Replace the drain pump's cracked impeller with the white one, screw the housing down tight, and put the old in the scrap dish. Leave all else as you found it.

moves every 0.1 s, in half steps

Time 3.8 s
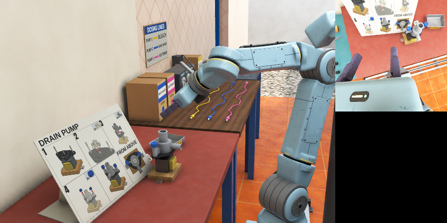C518 R500571493436561547545480587072e608549498

hold
B500497500
B500489500
B500477500
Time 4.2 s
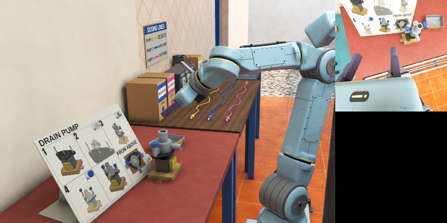C518 R501571496436561547545480587072e609549500

B500466500
B500456500
B501449500
B501444499
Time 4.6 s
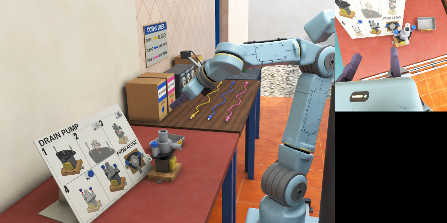C518 R507571512436561547545480587072e615549517

B500440499
B500438500
B501437500
B501440500
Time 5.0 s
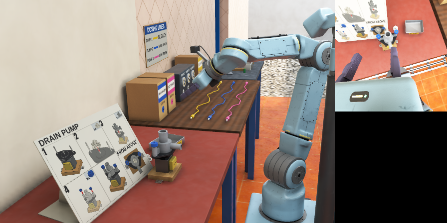C518 R517571542436561547545480587072e624549543

B500445500
B500450500
B500458500
B500468500
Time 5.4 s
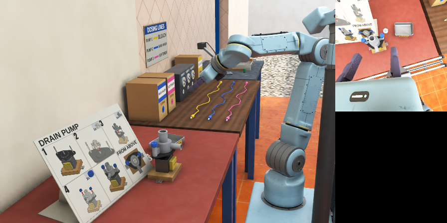C518 R524571561436561547545480587072e632549564

B501478500
B501489500
hold
hold
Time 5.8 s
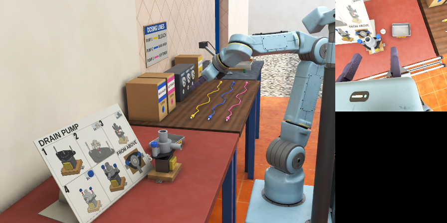C518 R526571565436561547545480587072e634549570

hold
hold
hold
R500496500
R500486500e500486500
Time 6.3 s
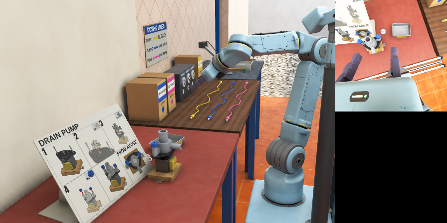C518 R525570565436561547545480587072e634549570

R500474500e500470500
R500462500e500460500
R500452500e500458500
R500448500e498458499
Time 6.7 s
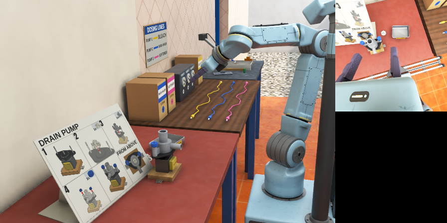C518 R525562565436561547545480587072e634541570

R500454500e500460500
R500460500e500460500
R500462500e500460500
R500462500e500460500
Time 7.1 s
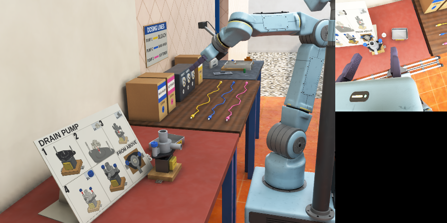C518 R525552565436561547545480587072e634532570

R500458500e500460500
R500460500e500460500
R500462500e500460500
R500462500e500460500
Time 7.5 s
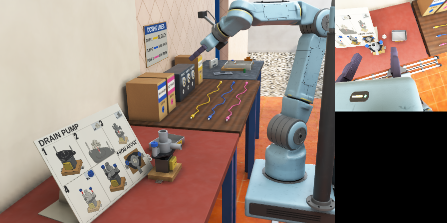C518 R525543565436561547545480587072e634523570

R500460500e500460500
R500464500e500460500
R500476500e502462501
hold
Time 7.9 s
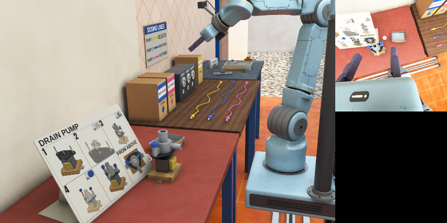C518 R525536565436561547545480587072e634514570

R500498500
hold
hold
hold
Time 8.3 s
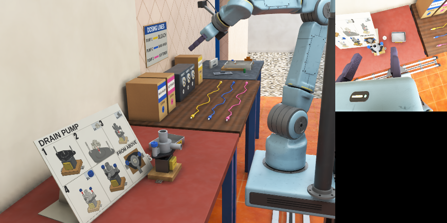C518 R525536565436561547545480587072e634514570

R500518503497544495464
R503536505492588491500
R497544497489600491500
R503544500488604493500
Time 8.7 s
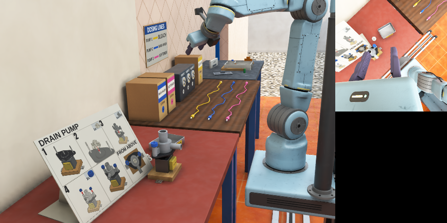C518 R526543566476568570586481547041e620509556

R502544494487606494500
R495546488484606497500
R493544486486604501500
R492544485487604503500
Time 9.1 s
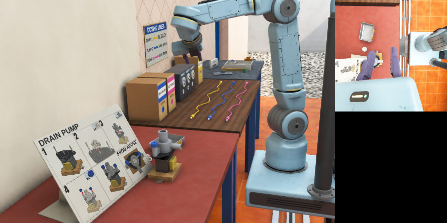C518 R525553563531575558595482473036e593508548

R486544486488602505500
R482542485488604508500
R477542486491602511500e438516503
R472542487494604513500e451514506
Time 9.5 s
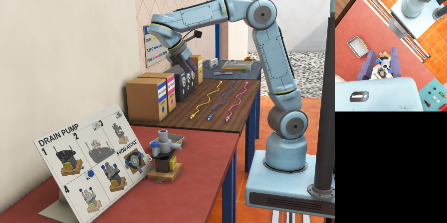C518 R521562560556582516549483414036e575512548

R468538492497598513500e464512512
R463534498498596514500e474510512
R456530500501594514500
R451524503504594511500
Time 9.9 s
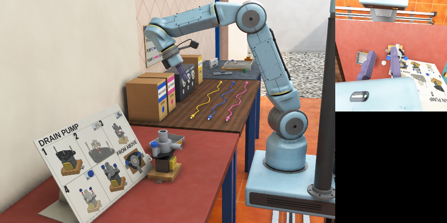C518 R512569559544587478481485403036e569514550

R450522507507594511500
R450522510509594510500
R451522512508592509500
R453524513511590506500
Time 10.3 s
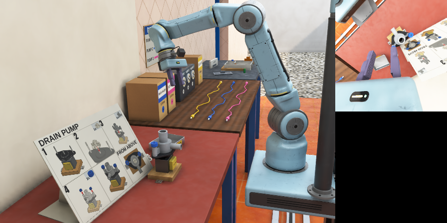C518 R502574561519591463428487432036e568515550

R458528517512590505500e508496481
R465530517513592503500e509496476
R468532520513592500500
R473532519513590497500
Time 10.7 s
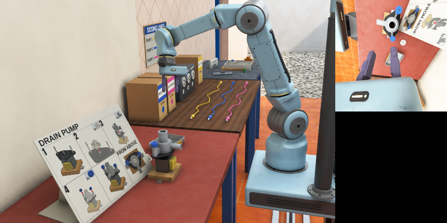C518 R493581565490595469401490501036e569514546

R479534519512590495500
R485536518511592493500
R490538518509592492500e489508457
R494538516506592489500
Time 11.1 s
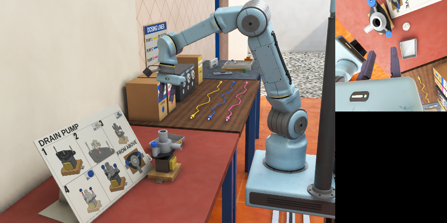C518 R490589569481597488424493565036e568515539

R500542513505598488500
R503544513503602487500
R508546509500604484500
R509546505497606485500e437558422
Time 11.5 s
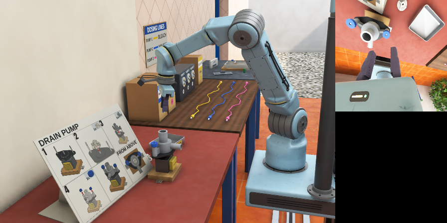C518 R491598572487599502482496598036e559522524

R513544500493604486500
R514546496492602488500
R512546495491598490500
R509540492491584492500
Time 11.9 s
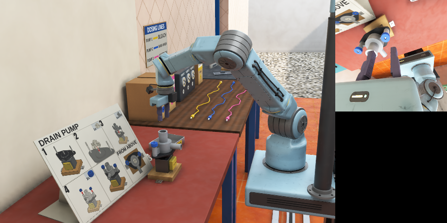C518 R494609571499600501563500578036e546536511

R507524495494548498500
R501508498498514499500
hold
R500500500
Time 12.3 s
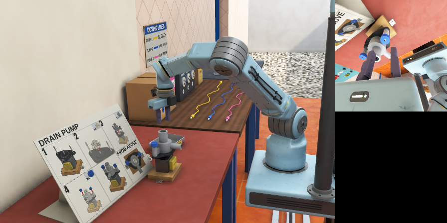C518 R494611570500600500573500569036e543540509

R500506500500502500500
R501534498500516500500
R501560496500526500500
R500562497502520501500
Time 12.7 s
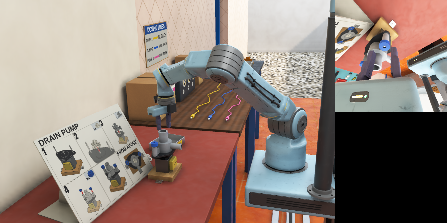C518 R494618570500600500580500560036e539546506

R501550498
R500528500500502500500
hold
hold
hold
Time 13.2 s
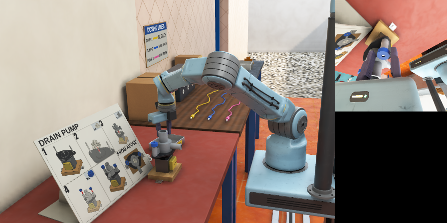C518 R494625570500600500582500557036e536550505

hold
hold
R500500497
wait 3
R496498499500500500464
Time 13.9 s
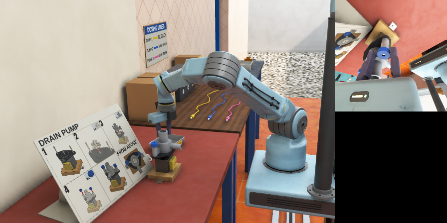C518 R494625570500600500582500557036e536550504

R493498496
hold
R497502497499492502500
R494502501500450500500
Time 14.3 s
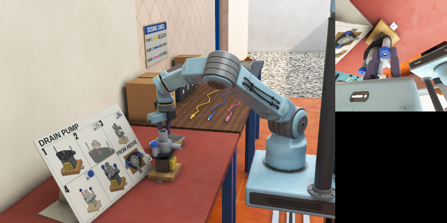C518 R493625569500600500577500563024e536550505

R491502505500406500500
R488500505500390500500
R486500504500386500500
R484498500500384500500
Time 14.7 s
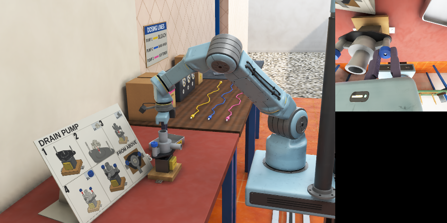C518 R492625570500600500516500599023e540539515

R484498497500384500500
R484498494500382500500
R486496491500380500500
R488496490500382500500
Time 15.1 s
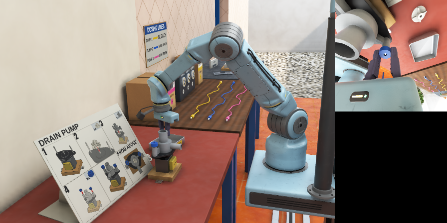C518 R489625570501600500425500566023e544531527

R490494487499386502500
R492494485500382500500
R496494483500382500500
R498494483500382500500
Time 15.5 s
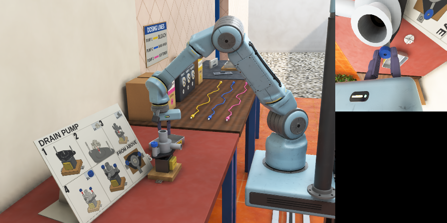C518 R488625568500600500400500495023e547527537

R501494483500384500500
R504492485500382500500
R509492486500384500500
R509492489500386500500
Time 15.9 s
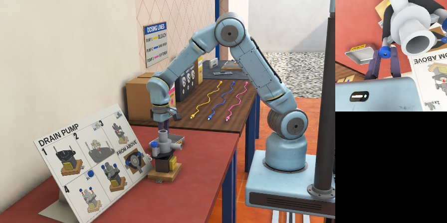C518 R489625565500600500450500414023e550524545

R512492492500384500500
R512492495500382500500e518488525
R513492497502384501500
R513492500502386501500
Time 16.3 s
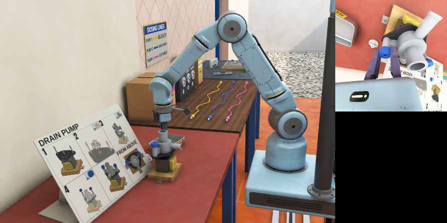C518 R491625565500600500524500403023e553522551

R512492505502386501500
R511492506502388501500
R509494508502392501500
R505492507502426501500
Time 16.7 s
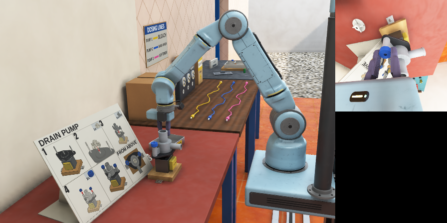C518 R493625566501600500592499460023e555521559

R503494503502470501500
hold
hold
R503496500502500501510
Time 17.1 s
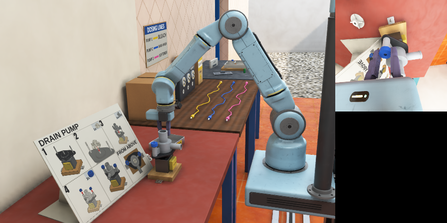C518 R494625566501600500594499465023e556521560

R505498497502508501500
R504500493502546501500
R495502491500586500500
R491502490499604502500
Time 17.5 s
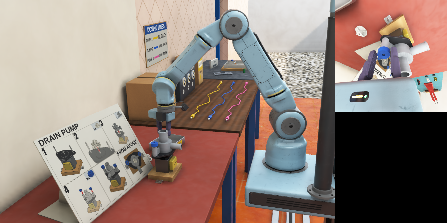C518 R493625565500600500570500428033e555520557

R489500491500610500500
R487500494500610500500e485508462
R484500497500612500500e484510460
R484500500500616500500
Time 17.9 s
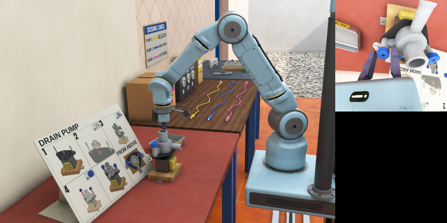C518 R490624564500600500491500400033e553522549

R486500504498614499500
R488502505498612499500
R488500508500612500500
R491500511500612500500
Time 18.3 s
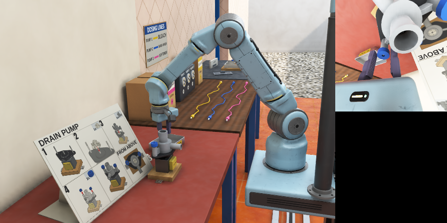C518 R488625565500600500425500434033e549525542

R493500515499612502500
R496500515499614502500e484516463
R498500514498612499500e482520459
R503500513498612499500
